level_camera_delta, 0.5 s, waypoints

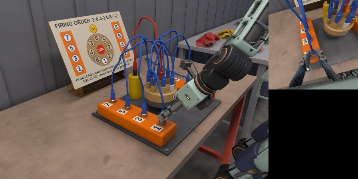R 104 403 624, -45 78 43, 67 -3 74, 26. Base. Camera 1311, 0 45 89, 100 0 0

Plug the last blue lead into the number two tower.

R572508514489501474506 B500500500
